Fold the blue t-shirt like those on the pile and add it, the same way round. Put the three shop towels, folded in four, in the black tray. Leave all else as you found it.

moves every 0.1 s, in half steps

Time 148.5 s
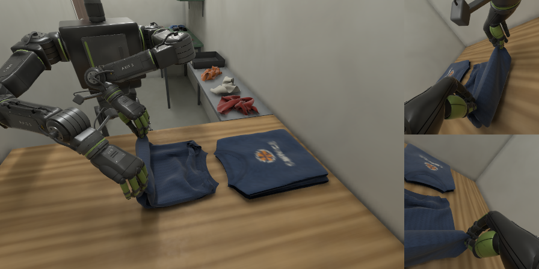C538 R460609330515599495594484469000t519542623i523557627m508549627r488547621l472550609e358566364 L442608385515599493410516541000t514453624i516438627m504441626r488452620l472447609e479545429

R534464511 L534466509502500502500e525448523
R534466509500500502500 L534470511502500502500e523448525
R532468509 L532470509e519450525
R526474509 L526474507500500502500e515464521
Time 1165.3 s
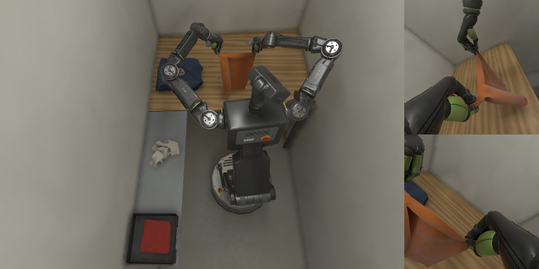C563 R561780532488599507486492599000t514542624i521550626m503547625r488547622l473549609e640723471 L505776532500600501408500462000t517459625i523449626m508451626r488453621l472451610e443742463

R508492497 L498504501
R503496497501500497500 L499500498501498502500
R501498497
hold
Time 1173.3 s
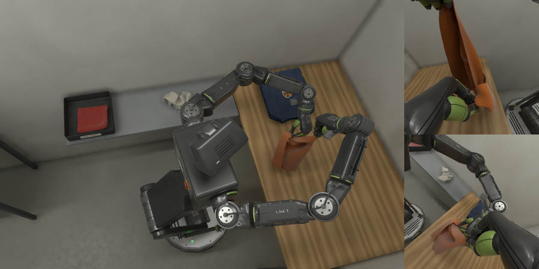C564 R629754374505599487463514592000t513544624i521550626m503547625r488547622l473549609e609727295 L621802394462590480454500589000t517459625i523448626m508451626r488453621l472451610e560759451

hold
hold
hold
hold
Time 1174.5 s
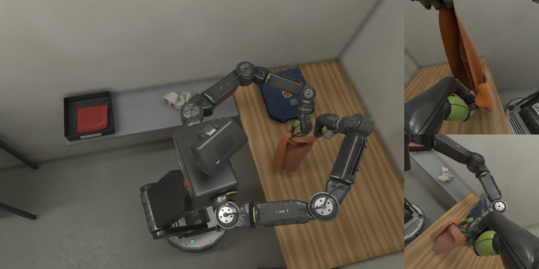C564 R629754374505599487463514592000t513544624i521550626m503547625r488547622l473549609e609727295 L621802394462590480454500589000t517459625i523448626m508451626r488453621l472451610e560759451

hold
hold
hold
hold
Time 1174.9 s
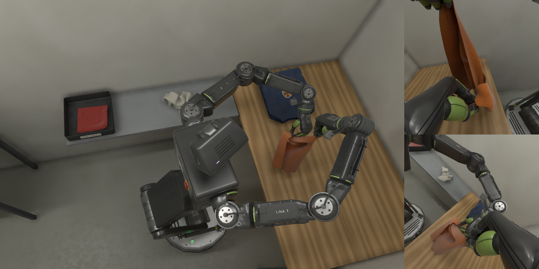C564 R629754374505599487463514592000t513544624i521550626m503547625r488547622l473549609e609727295 L621802394462590480454500589000t517459625i523448626m508451626r488453621l472451610e560759451

hold
hold
hold
hold
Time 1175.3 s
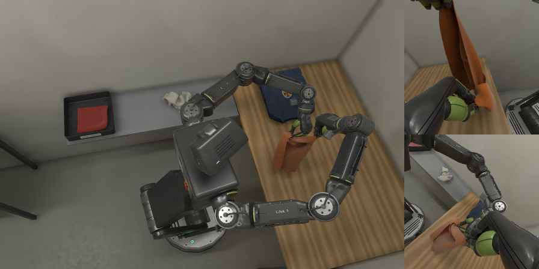C564 R629754374505599487463514592000t513544624i521550626m503547625r488547622l473549609e609727295 L621802394462590480454500589000t517459625i523448626m508451626r488453621l472451610e560759451

hold
hold
hold
hold
hold
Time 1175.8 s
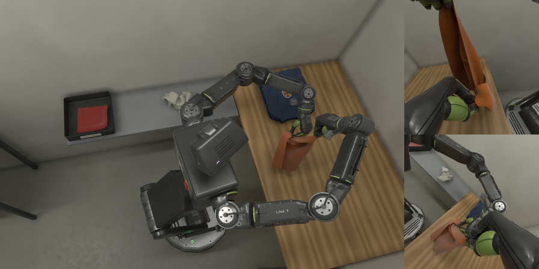C564 R629754374505599487463514592000t513544624i521550626m503547625r488547622l473549609e609727295 L621802394462590480454500589000t517459625i523448626m508451626r488453621l472451610e560759451

L497496494t502467482i496521490m497511494r500499500l500499500
L499494488t500483491i497509496m497501497r499491501l499493501
L501492486502502498500t498506498i499490500m496486499r500485501l498480501e507488489
L499494486t498518500i499488499m497480501r500483500l500480500
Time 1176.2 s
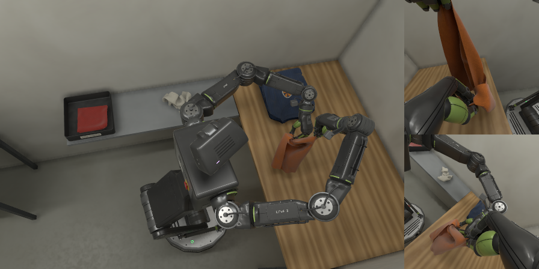C564 R629754374505599487463514592000t513544624i521550626m503547625r488547622l473549609e609727295 L622802392463591481455500589002t516460623i521443626m505443625r487442622l471437611e560757450

L497494490t498521501i499483499m499485500r501490499l501489499
L498496496t499514501i499487499m499490500r500491500l502494499
Lt500504500i500494500m500496500r500494500
hold
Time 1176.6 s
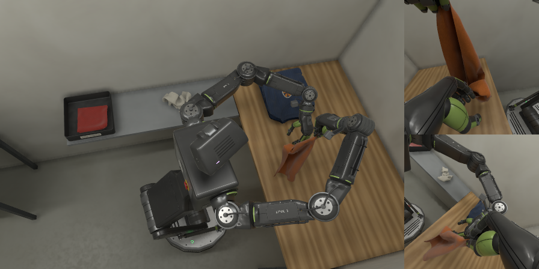C564 R629753374505599487463514592000t513544624i521550626m503547625r488547622l473549609e609727296 L622801392463591481455500589034t515478624i521429625m504430625r487430622l473428610e561757450

Li500501500
Li500501500
hold
hold
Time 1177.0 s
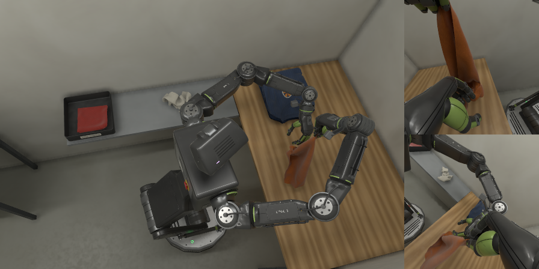C564 R629753374505599487463514592000t513544624i521550626m503547625r488547622l473549609e609727296 L622801392463591481455500589033t515477624i521429625m504429625r487429622l473428610e561757450

hold
hold
hold
hold
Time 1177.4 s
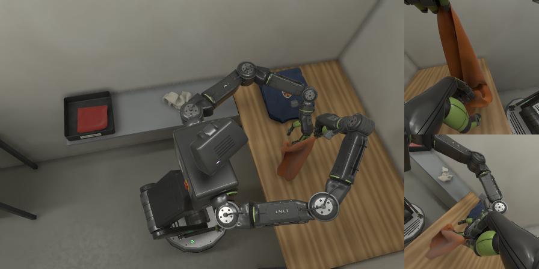C564 R629753374505599487463514592000t513544624i521550626m503547625r488547622l473549609e609727296 L622801392463591481455500589033t515477624i521430625m504429625r487429622l473428610e561757450

L498498500500498500500
L499496506498496502500
L499496512497492506500
L500494518495488509500
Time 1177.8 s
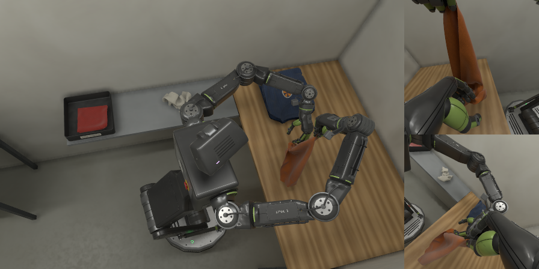C564 R629753374505599487463514592000t513544624i521550626m503547625r488547622l473549609e609727296 L622801393461590479452500588033t515477624i521430625m504429625r487429622l473427610e560757450

L498494524495486509500
L499494528493482511500
L499496528491480513500
L501498528491480513500
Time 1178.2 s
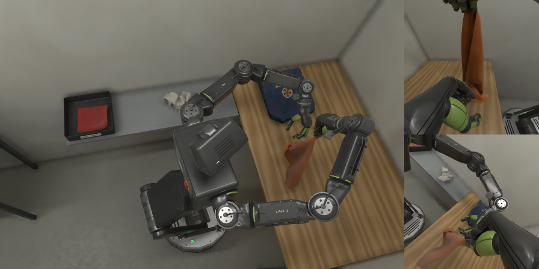C564 R629753374505599487463514592000t513544624i521550626m503547625r488547622l473549609e609727296 L622800398458585469441500581033t515477624i521430625m504429625r487429622l473427610e557759453

L500498526491480511500
L498500524489480509500
L498502524489480509500e484528518
L498504522487482509500
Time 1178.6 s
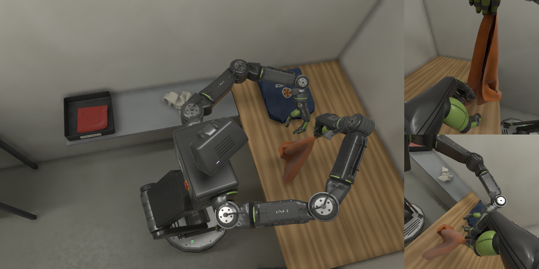C564 R629753374505599487463514592000t513544624i521550626m503547625r488547622l473549609e609727295 L622800404457578454428501570033t515477624i521430625m504429625r487429622l473427610e554762457

L498506522487482509500
L498508522487480509500e481532514
L498510520487480507500
L498512518487480507500
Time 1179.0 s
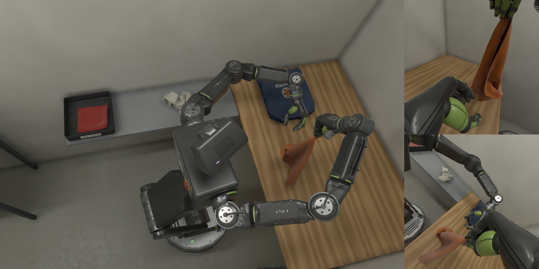C564 R629754374505599487463514592000t513544624i521550626m503547625r488547622l473549609e609727295 L623802409460570440419503558033t515477624i521430625m504429625r487429622l473427610e549769461

L498512518487480509500
L498516518487480509500e479532510
L497516516487480509500e483538508
L497520516489480509500
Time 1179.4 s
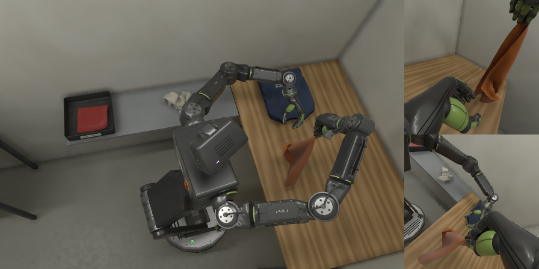C564 R629753374505599487463514592000t513544624i521550626m503547625r488547622l473549609e609727295 L623806413465560428411502545033t515477624i521430625m504429625r487429622l473427610e544775464

L497520514489482507500
L497520512489482507500e480532506
L497518510489484507500
R498498496 L497516506491486507500
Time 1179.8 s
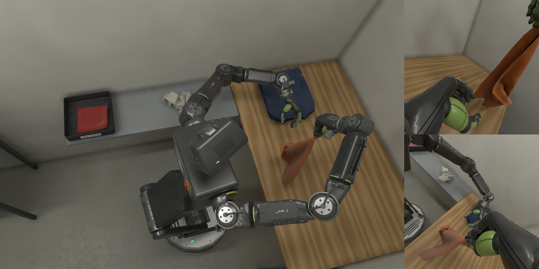C564 R629753374505599487463514592000t513544624i521550626m503547625r488547622l473549609e609727296 L623810416472552420406500533033t515477624i521430625m504429625r487429622l473427610e539781465

L498510504494490505500
hold
L498500498
hold
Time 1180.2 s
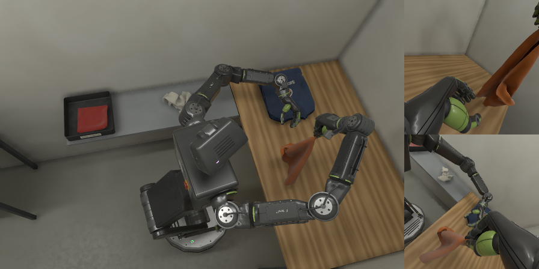C564 R629754374505599487463514592000t513544624i521550626m503547625r488547622l473549609e609727295 L623811416474550418405499530033t515477624i521430625m504429625r487429622l473427610e538782466

hold
hold
hold
hold
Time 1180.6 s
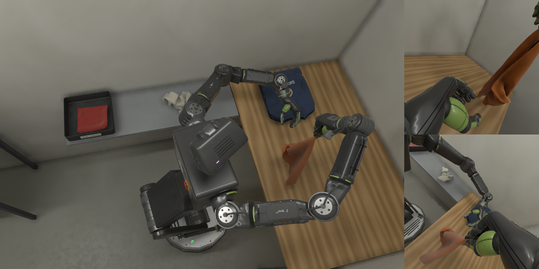C564 R629754374505599487463514592000t513544624i521550626m503547625r488547622l473549609e609727295 L623811416473550418405499530033t515477624i521430625m504429625r487429622l473427610e538782466

L500496496
hold
hold
hold
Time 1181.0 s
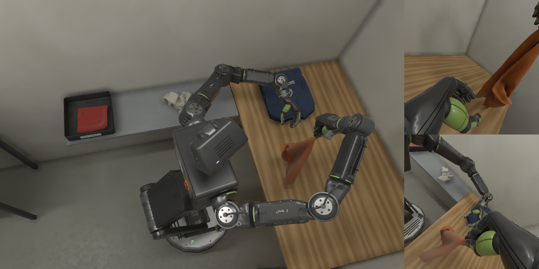C564 R629754374505599487463514592000t513544624i521550626m503547625r488547622l473549609e609727295 L623811416473550418405499530033t515477624i521430625m504429625r487429622l473427610e538782466

hold
hold
hold
hold
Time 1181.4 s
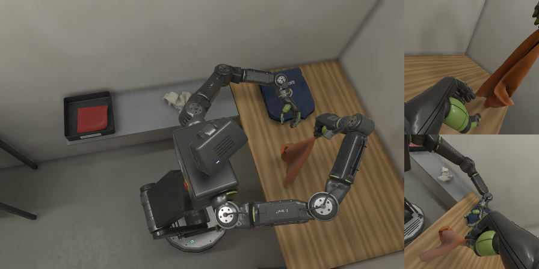C564 R629754374505599487463514592000t513544624i521550626m503547625r488547622l473549609e609727295 L623811416473550418405499530033t515477624i521430625m504429625r487429622l473427610e538782466

hold
hold
hold
hold
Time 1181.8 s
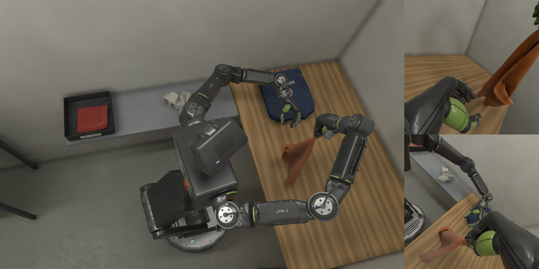C564 R629754374505599487463514592000t513544624i521550626m503547625r488547622l473549609e609727295 L623811416473550418405499530033t515477624i521430625m504429625r487429622l473427610e538782466

hold
hold
hold
hold
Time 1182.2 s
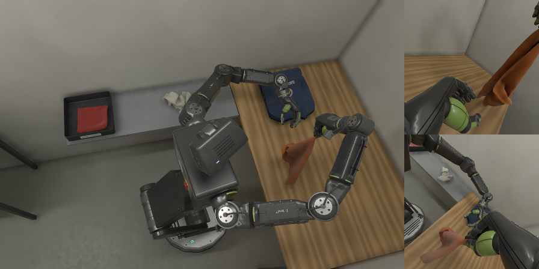C564 R629754374505599487463514592000t513544624i521550626m503547625r488547622l473549609e609727295 L623811416473550418405499530033t515477624i521430625m504429625r487429622l473427610e538782466

hold
hold
hold
hold
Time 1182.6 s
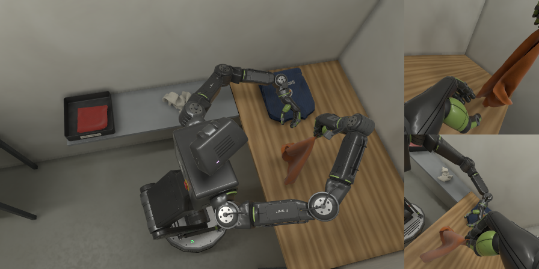C564 R629754374505599487463514592000t513544624i521550626m503547625r488547622l473549609e609727295 L623811416473550418405499530033t515477624i521430625m504429625r487429622l473427610e538782466

hold
hold
hold
hold
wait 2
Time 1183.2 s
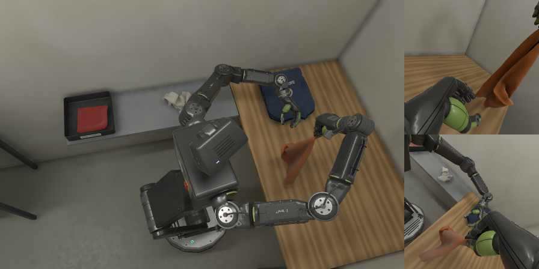C564 R629754374505599487463514592000t513544624i521550626m503547625r488547622l473549609e609727295 L623811416473550418405499530033t515477624i521430625m504429625r487429622l473427610e538782466

hold
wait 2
L506500497498498500500
L518504494496498500500
L525506492496500500500
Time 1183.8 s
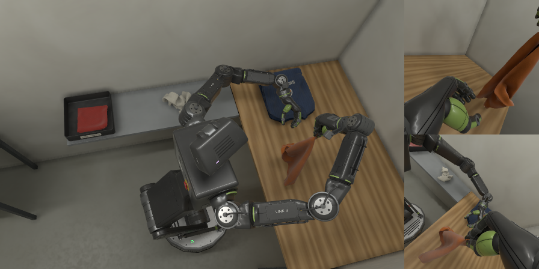C564 R629753374505599487463514592000t513544624i521550626m503547625r488547622l473549609e609727295 L624812416474550417404500530033t515477624i521430625m504429625r487429622l473427610e539783465

L531508489496500500500e537524468
L533510489494498501500
L533514487492498503500
L531512485494498503500
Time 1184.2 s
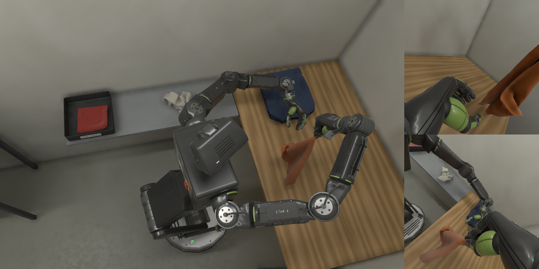C564 R629754374505599487463514592000t513544624i521550626m503547625r488547622l473549609e609727295 L632814414474545414404500529033t515477624i521430625m504429625r487429622l473427610e547787458

L528510481494498501500
L524510482494498501500e535516465
L520512480494500503500e533518461
L518512480494500503500
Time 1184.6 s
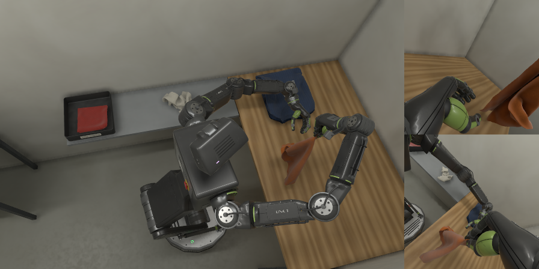C564 R629754374505599487463514592000t513544624i521550626m503547625r488547622l473549609e609727295 L638817410474540412404500528033t515477624i521430625m504429625r487429622l473427610e553790451

L516512478494498501500
L510510477494498501500
L506510475494498503500
L506510475494498503500
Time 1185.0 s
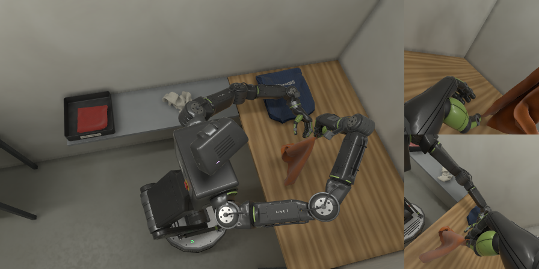C564 R629754374505599487463514592000t513544624i521550626m503547625r488547622l473549609e609727295 L641820406474536410404500527033t515477624i521430625m504429625r487429622l473427610e557792446

L502510474
L495510472498500500500
L491508469
L487508467
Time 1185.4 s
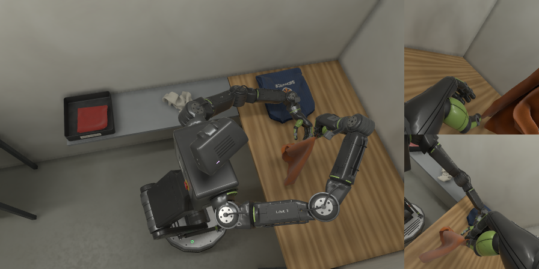C564 R629754374505599487463514592000t513544624i521550626m503547625r488547622l473549609e609727295 L641823400474534409404500527033t515477624i521430625m504429625r487429622l473427610e557795445

L485508467
L487510469
L489508469
L489508471
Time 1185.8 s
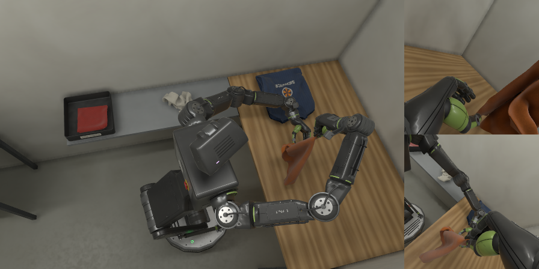C564 R629753374505599487463514592000t513544624i521550626m503547625r488547622l473549609e609727295 L639825394474534409404500527033t515477624i521430625m504429625r487429622l473427610e554798446

L490506475
L492506479
L492504483
hold
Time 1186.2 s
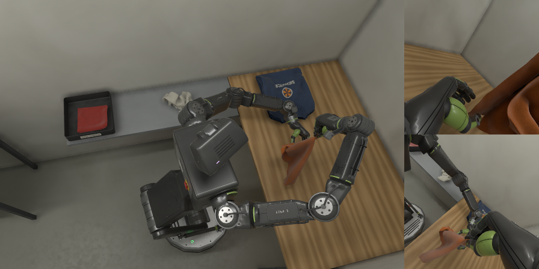C564 R629754374505599487463514592000t513544624i521550626m503547625r488547622l473549609e609727295 L638827389474534409404500527033t515477624i521430625m504429625r487429622l473427610e553800446

hold
hold
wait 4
L496498496
L495500492
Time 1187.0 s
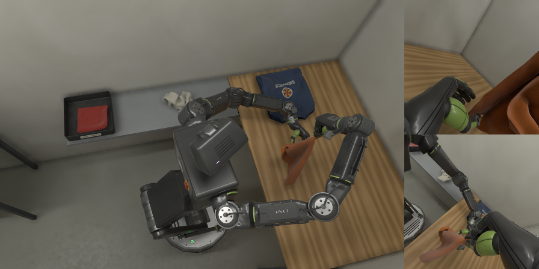C564 R629754374505599487463514592000t513544624i521550626m503547625r488547622l473549609e609727295 L637827388474534409404500527033t515477624i521430625m504429625r487429622l473427610e552800446

L495502488
L495502488
L495502488
L495500490
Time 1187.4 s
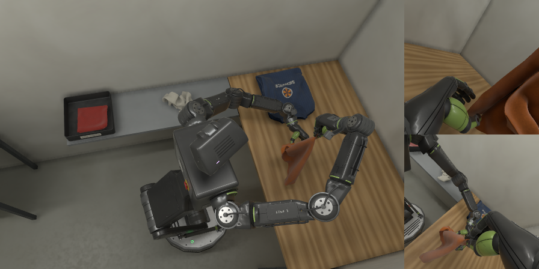C564 R629754374505599487463514592000t513544624i521550626m503547625r488547622l473549609e609727295 L637828386474534409404500527033t515477624i521430625m504429625r487429622l473427610e552801446

L495500492
hold
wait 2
Lt500496500i500505500m500505500r500505500l500504500
hold
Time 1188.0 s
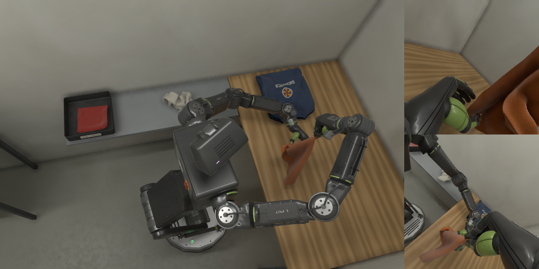C564 R629754374505599487463514592000t513544624i521550626m503547625r488547622l473549609e609727295 L637828385474534409404500527033t515477624i521430625m504430625r487430622l473428610e552801446

Lt500496500i500505500m500505500r500505500l500504500
Lt500496500i500505500m500505500r500505500l500505500
Li500505500m500505500r500505500l499505500
Lt500497500i500505500m500505500r500505500l500506500
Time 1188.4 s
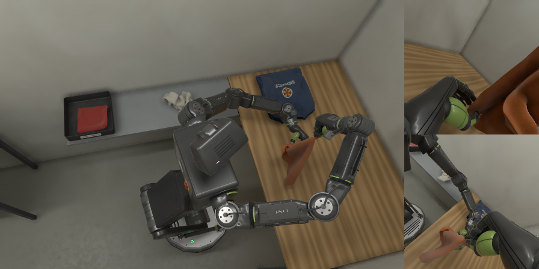C564 R629754374505599487463514592000t513544624i521550626m503547625r488547622l473549609e609727295 L637828385474534409404500527019t515471624i521438625m504438626r487438622l473435610e552801446

Lt500496500i500505500m500505500r500505500l500506500
Li500505500m500506500r500505500l500506500
Lt500496500i500506500m500506500r500505500l500506500
Lt500496500i500506500m500506500r500505500l500506500
